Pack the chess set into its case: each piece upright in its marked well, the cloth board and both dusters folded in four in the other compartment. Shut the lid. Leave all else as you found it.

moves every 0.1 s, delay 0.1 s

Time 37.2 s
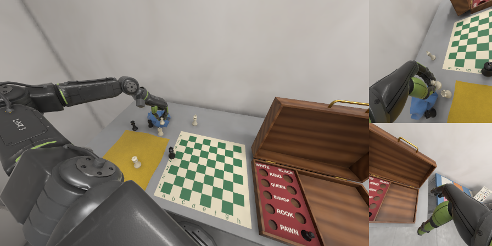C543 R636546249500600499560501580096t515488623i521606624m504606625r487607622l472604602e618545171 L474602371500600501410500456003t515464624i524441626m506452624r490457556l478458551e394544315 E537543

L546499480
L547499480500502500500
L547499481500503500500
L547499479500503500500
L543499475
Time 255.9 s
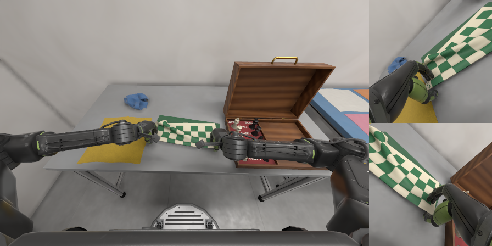C549 R534627329500600507504493600033t515523624i524571625m506571625r490540566l479539560e609576288 L458628341501600507479507402034t515478624i524429625m506429625r490460566l479461560e382566285 E500549

R500502499t500509498i500496499m500495498r500500497l501500498 Lt500490498i499505499m500505498r500500497l500500498
Rt501513497i499494499m500494498l501500497 L500502499t501483496i499508498m500508497l500500497
Rt501508499i500496500r500500497l501500497 Lt500502501i500499501m500498501r500500501l500500501
Rt500503500m500499500r500500497 Li501496501m500495502
Rt500499501m500499501r500500497l500500498 Lt499508503i501497501m500498502
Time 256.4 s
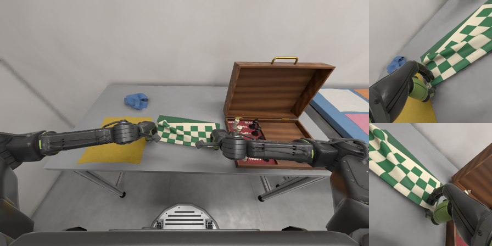C549 R534628329500600506504494600015t516534622i523565624m506565623r490540562l479539556e608576288 L458628341501600506480507402023t516470623i523432625m506432625r490460566l479461559e382566286 E500549

Rt499498501m500500501r500500497l500500498 Lt499507502m500500501
Ri500499500m500499501l500501498 Lt499504501m500501500
Rr500501499 L500501499t499503501i500502500m500501500
R500500500t500499501i500499500m500498500r499502500 Lt500501501i500504500m500503500
Rt500504500i500497500m500496499r499502499l500501499 Lt500498500i500502500m500503499r500500499l500500499
Rr500501498 Lt501491498i499504499m500506498r500500497l500500498
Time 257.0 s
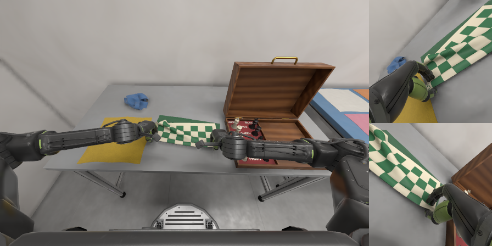C549 R534628329500600507504493600014t516534623i524564624m506563624r490541559l479540553e608576289 L459628341501600506480506402022t515471624i524434625m506434626r490460566l479461560e382566286 E500549

R501500500t500502500r500501498l500501498 Lt500501500i500501500m500501500r499500500l501500500
Rt500501500i500498500m500499500r500501498 L500501500500500500500t500499500i500501500m500501500r500500501l500500501
Rt500499500r500501499 Lt500495499i500504499m500503499r500499499l500499499
Rt499498501m500500501r500500501l500499501 Lt501488496i499507498m500506497r500500497l501500497
Rt499497501i500501500r500499502l501499502 Lt501489497m500505498r500500497l501500497
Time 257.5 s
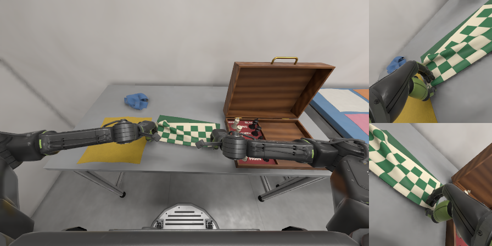C549 R534628329500600507504493600008t516537623i524560625m506560624r490543557l478541551e609576288 L458628341501600506480506402011t516464623i523438624m506439624r490459564l479461558e382566286 E500549

Rt499500500i500499500m500499500r500499502l501499502 Lt501492497i499505499m500504499r500500497l501500497
R500500499 Lt500496499m500503500r500500497
Rt500504499i499497500m500497499l500500501 Lt500495499i500503500r500500497l500500498
R500500500t501509497i499495498m500495498r500500499l500501500 Li500504499m500503499r500500497l500500498
Rt501511496i499494498m499495498r500501498l500501499 L500499500t500494498i500505499m500504499l500499498
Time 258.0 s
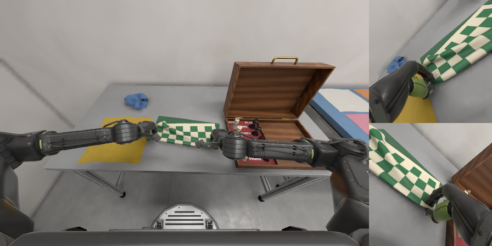C549 R534628329500600507504493600004t516539622i523559625m506558624r490542559l479540554e609576288 L458628341501600506480506402000t516457621i523442624m506443623r490460560l479461554e382566286 E500549

Rm499496499l500501498 Lt500495499r500499498l500499498
Rt500505498r500501498 Lt500497499i499503499
Lt500498500i499502500m499502500r500499499l500499499
Rt500504499l500500499 Lt499501500i500501500m500501500r499499499l500499499
Rt500502500i500498500m500499500 Lt499502501m500500501r499498499
Rt500501500i500499500 Lt499503501m500499501r500499501l500500501
Rt500500501i500499500m501500500r499501499 Lt500503501i500499500r500500502l501501502
